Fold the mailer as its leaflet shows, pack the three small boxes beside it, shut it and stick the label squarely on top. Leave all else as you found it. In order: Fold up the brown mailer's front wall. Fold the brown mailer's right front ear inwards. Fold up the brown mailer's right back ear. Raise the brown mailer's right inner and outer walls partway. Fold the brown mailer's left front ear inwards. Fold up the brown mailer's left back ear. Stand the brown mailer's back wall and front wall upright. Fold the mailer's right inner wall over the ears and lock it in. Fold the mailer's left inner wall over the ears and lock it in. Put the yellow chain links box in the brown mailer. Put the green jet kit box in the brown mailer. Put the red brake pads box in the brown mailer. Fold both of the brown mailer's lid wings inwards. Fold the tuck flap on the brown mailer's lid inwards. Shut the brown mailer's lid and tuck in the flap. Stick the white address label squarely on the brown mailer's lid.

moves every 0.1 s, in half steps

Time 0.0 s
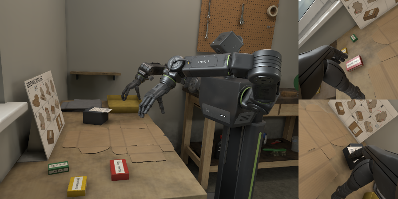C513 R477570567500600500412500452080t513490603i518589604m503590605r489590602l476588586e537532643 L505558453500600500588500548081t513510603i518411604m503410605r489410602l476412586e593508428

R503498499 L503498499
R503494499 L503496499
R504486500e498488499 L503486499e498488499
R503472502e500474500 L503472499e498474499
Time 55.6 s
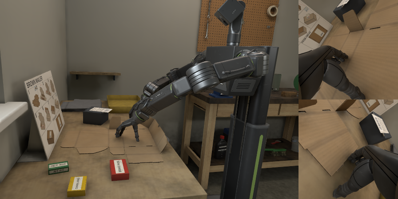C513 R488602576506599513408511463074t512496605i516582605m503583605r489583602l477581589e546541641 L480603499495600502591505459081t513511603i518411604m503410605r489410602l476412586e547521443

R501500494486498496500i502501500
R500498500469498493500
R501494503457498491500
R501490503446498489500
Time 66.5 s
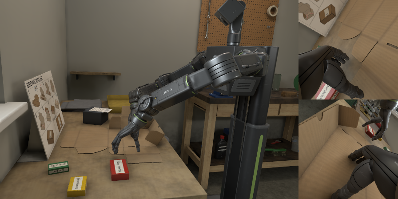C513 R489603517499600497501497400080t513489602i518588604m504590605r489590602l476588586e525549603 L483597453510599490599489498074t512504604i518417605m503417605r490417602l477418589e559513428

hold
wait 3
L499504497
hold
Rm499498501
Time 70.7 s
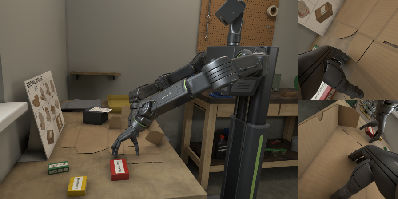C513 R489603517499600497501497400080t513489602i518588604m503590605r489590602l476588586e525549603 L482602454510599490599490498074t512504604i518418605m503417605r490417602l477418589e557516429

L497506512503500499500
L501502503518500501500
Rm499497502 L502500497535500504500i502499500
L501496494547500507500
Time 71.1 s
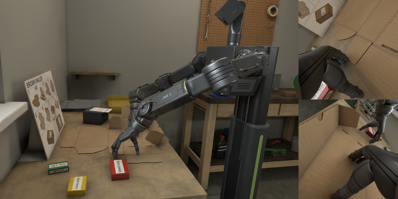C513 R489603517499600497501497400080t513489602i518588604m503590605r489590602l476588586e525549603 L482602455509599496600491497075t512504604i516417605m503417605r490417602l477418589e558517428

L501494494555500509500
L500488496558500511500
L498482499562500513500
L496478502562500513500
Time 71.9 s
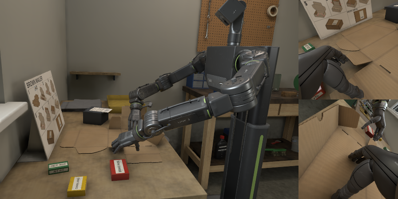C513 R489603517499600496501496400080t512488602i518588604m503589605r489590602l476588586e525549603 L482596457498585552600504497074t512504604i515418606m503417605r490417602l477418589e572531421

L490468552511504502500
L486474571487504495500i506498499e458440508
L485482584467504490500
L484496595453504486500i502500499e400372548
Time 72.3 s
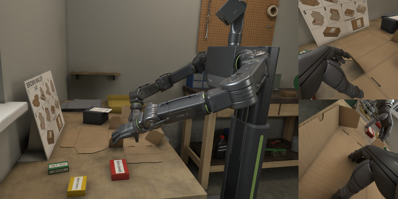C513 R489603517499600496501496400080t511489602i518588604m502589605r489590602l476588586e525550603 L481590465498585552600505496075t512504604i523416605m503417605r490417602l477418589e569525422

Rt500505501m501499502 L481502591444502485500i498501500e399388566
Rt500505501m500499502 L485508581442502489500e414430572
L487518574442500492500i497500500e426474575
L487532562450498494500i499501500
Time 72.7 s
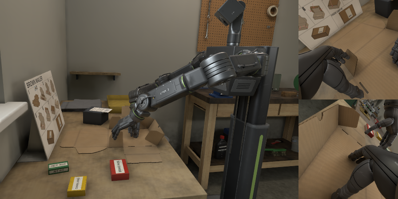C513 R489603517499600497501497400080t513490603i518588604m504590606r489590602l476588586e525549603 L478592478505597525600496495075t512504604i521416605m503417605r490417602l477418589e555512432

L487540550458498496500i498501500
Rm499499501 L490542533472500497500
L494532518482504499500t500497500i498504500m500503500r500503500l500503501
L498492496490518501500t500495500i499506500m500505500r500505500l500504502
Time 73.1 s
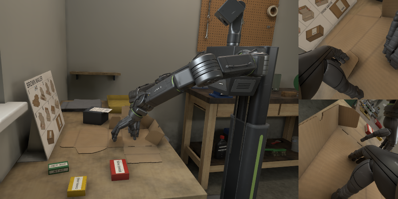C513 R489603517499600497501497400080t513490603i518588604m504590605r489590602l476588586e525549603 L477598484507600507600493496073t512504604i518418605m503418605r490417602l477419589e548514440

L499446478495534504500t500495500m500505500r500505500
Rt498504501m499498501 L500410465499548506500m500501500r500504500
L498398460499556509500t500491500i500506500m500503500r500505500l500502501
L492420465497564512500t501483500i500509501m500505500l500502501
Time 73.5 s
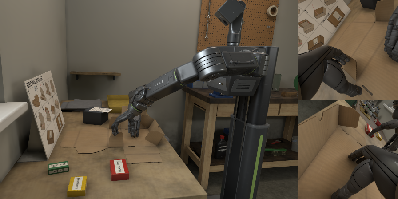C513 R489603517499600497501497400080t513489602i518588604m503590605r489590602l476588586e525549603 L477588480506600503597495476062t513497605i518424605m503422605r490424602l477423591e551508436

L486452473493572517500t501483500i500510501m500506500r500505500l500504501
L480480479489578519500t501481497i500512499m500509499
L477494480487582522500t499504500i500500499m500503501r500504500l500504500
Rm500499502 L477500480487584522500m500503500r500503500
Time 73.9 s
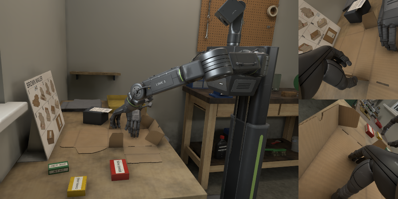C513 R489603517499600497501497400080t513489603i518588604m503589605r489590602l476588586e525549603 L474582476497600498581501441033t513479604i518436605m503431605r490429602l477428592e554510432

L479502481487584522500t499509501i500498500m500503500r500505500l500504500
L481504482487584522500t500502500m500504500
L481504482487584522500t500497500i500503500m500502500r500502500e488544525
L479504481486584524500t500499500i500500501r500504500l500504500
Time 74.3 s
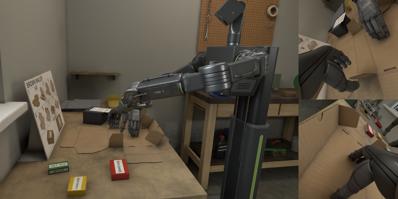C513 R489603517499600497501497400080t513489603i518588604m503590605r489590602l476588586e525549603 L471582473484599495548503412040t513487605i518434605m503434605r490433602l477431592e554520433

L481502482487580522500t500493499i500503500m500501500
L485502486490560517500t500499500i500502500m500502500r500502500l500501500
Lt500495500i500503500r500501500l500501500
Rm499499502 Lt501488498i500507499m500504499
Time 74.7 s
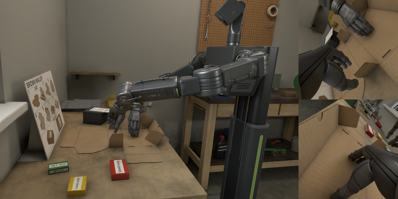C513 R489603517499600497501497400080t513489603i518588604m504590605r489590602l476588586e525549603 L468582471473596497515501401035t513483604i518437605m503435605r490436602l477434592e551523438

L498502499t500501500i500501500m500502500
Li500498500
hold
hold
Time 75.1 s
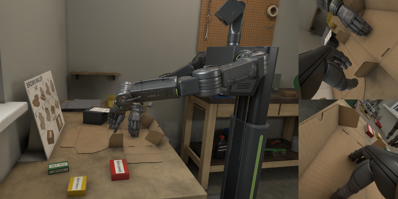C513 R489603517499600497501497400080t513489603i518588604m503590605r489590602l476588586e525549603 L468582471472596497512500401032t513482604i518438605m503437605r490436602l477435592e551523439

hold
Lt500501500
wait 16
Rm500500502
hold
Rm500500501
hold
hold
Rm499500501
hold
hold
hold
hold
hold
hold
hold
hold
hold
hold
hold
hold
Rm499499502
hold
hold
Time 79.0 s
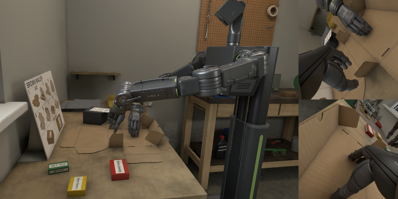C513 R489603517499600497501497400080t513490603i518588604m503590605r489590602l476588586e525549603 L468582471472596497513500401035t512484604i518437605m503437605r490436602l477435592e551523439

Rm499499501 L499522497t500497500i500503500m500503500r500503500l500503500
L498542496t501495500i500502500m500501500r500505500l500505500
L498560499t500498500m500501500r500502500l500501500
L497564505t500496500i500504500m500505500r500505500l500504500
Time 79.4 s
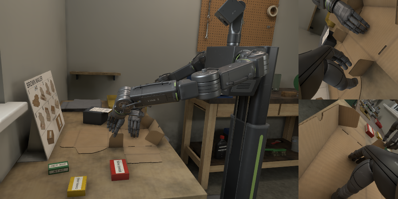C513 R489603517499600497501497400080t513490603i518588604m503590605r489590602l476588586e525549603 L468588470472596497512501401030t513481604i518439605m503439605r490440602l477438592e550526440

L497558512t500496500m500505500l500504500
R503516502t499505501i500499500m499498502r500499500l500499501 L497546512i500504500m500505500r500505500
R512478500 L497528510t500496500i500504500m500505500r500505500l500505500
R527436497502500501500t499506501m499496502r500498500e490472522 L497516505t500496500i500504500m500505500r500505500l500505500
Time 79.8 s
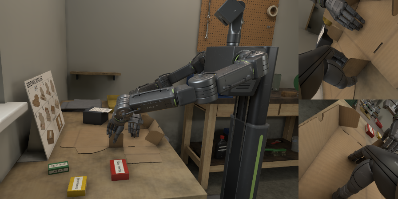C513 R489602517500600498501498400080t512492603i517585606m502590606r489589603l477587586e525549603 L467595472473596497513500401019t513477604i518444605m503446605r490446602l477444592e549530444

R557404489500500512500 L499506502i500504500m500505500r500505500l500505500
R590392485498500527500t500501501i500502499m501497499r500498500l500499501 Lt500496500i500504500m500505500r500505500l500506500
R622416479495500544500t501498501 Lt500496500i500504500m500505500r500505500l500506500
R640448471494498554500t501499501i500501500m501499499r500498500l500498501 Lt500496500i500504500m500505500r500505500l500506500
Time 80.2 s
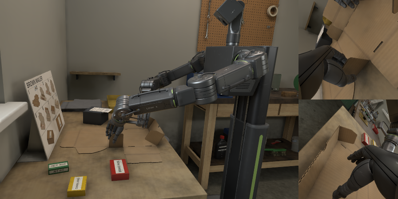C513 R501588515485599497502497400078t512493604i517583606m503585606r489587603l477585587e525545610 L467595472472596497512500401009t513472604i518449605m503452605r490452602l477451592e549531444

R649480460491498562500 Lt500496500i500505500m500505500r500505500l500506500
R648504453489498566500t500502500m500499499l500499501 Lt500496500i500505500m500505500r500505500
R639534445488498567500t500503501i500502500m500500499r500498500 Lt500495500i500505500m500504500
R622556439487498566500t500510502i500497501m500498500 Lt500497500i500505500m500501500
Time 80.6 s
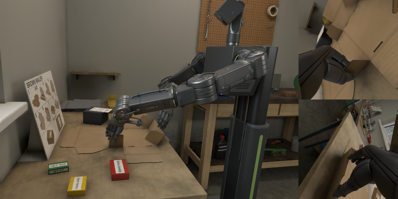C513 R522589507453588493504494400076t512496605i517584606m503584605r489585603l477583588e531555609 L467595472473596497512500401001t513469605i518454606m503456606r490458602l477456592e549531444

R583570449489498558500t500501500i500499500 Lt500495498i500502499m500502499r500503500l500503500
R540568463492498546500t500506501m500497501 Lt501486494i499506497m500504497
R496546479496498523500t500513501i500496501m500495500 Lt502478490i499510495m501507496
R469520486499498502500t500496499i500505499m500501500 Lt502477489i499511494r501504498
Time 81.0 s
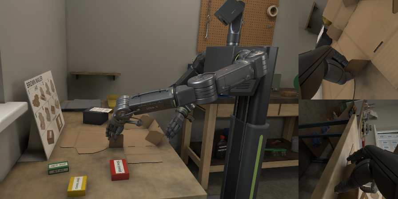C513 R528598501435575489507491401060t513506607i517579607m503580605r489584603l477584588e542567603 L467595472472596497512500401000t513467604i517455605m504457605r489459603l476459592e549531444

R457500491503500488500t500496499i500505499m500501500 L505494503499502502500t502478490i499511495r501505497
R457488494502500480500t500490498i500503498m500503500 L511490504499504506500m500507497
R460486493503500479500 L519484507498506508500
R464486495504500477500l500499501 L527480509498504511500r501504498
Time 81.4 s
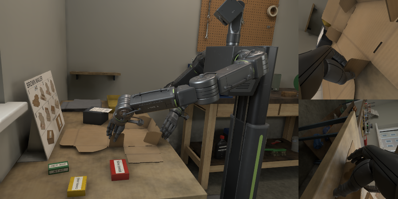C513 R522597500443581490506492401073t512497605i517582605m503583605r490584602l476584588e537564602 L468594472470595497510500401000t513467604i516456605m504457605r490460602l476459592e551530442

R472492497 L532480512499502513500e531486451
Rt500499500 L539482513498500515500e537482445
Rr498500499l503499501 L545484515497498517500
L548488517497496517500
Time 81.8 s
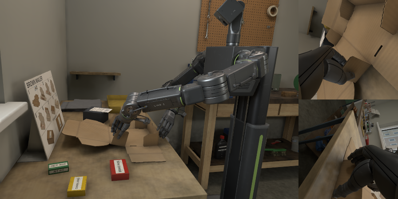C513 R519596499447584490506492401075t512495605i517583605m503583605r492583602l475584588e534561601 L472591474461592495510499401000t512467604i516456604m504457605r490459602l476459592e556527434

Rl504499500 L551492516499496518500
L552498514500498516500
Rr495501501l504498501 L551504512498498515500
L551508512495498516500t505477489i501509496r500503498
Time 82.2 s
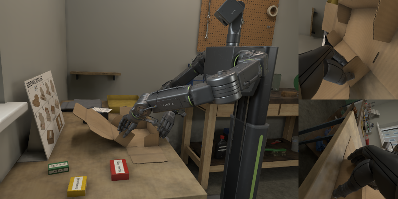C513 R520596500447584490507492401075t512495605i517583605m504583605r493582601l475583588e534561601 L478591475453588493512498401000t511467604i516456604m504458605r490459602l476459592e562526427

R495504501r496502501l505498501 L550514513492496514500
R493504500r495503501l505499500 L548520512490496513500e516476481
R491504499 L544528512490496508500e509480489
Rr493503500 L539534509494496503500t507477489m500505497r501502499e503488495
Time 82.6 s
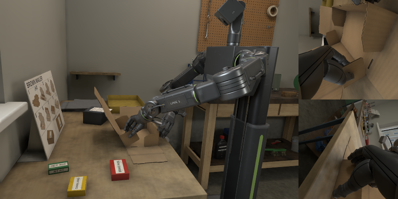C513 R520596500447584490507492401075t512495605i517583605m504583605r493582602l477583588e534561601 L485592477446583487515494401000t510467604i517456605m504458605r489459602l476459592e565522423

Rr494503500 L529532506e501496498
Rr493504500
Rr493503500 L509520501t508478490
R496502502501502498500l501500500 L506512501
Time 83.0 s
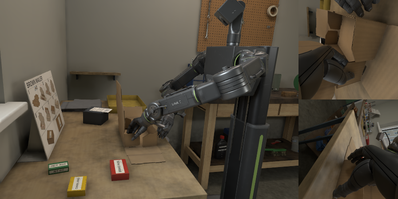C513 R519596499448585490507493400075t512495605i517583605m503583605r489584602l479582588e534560601 L487595477446583486515493401000t511466604i517455605m504457604r490459602l476459592e566521423

R499500502l499500500
Rl499501500
Rl499501500
Rl499500500 L505508499499498502500
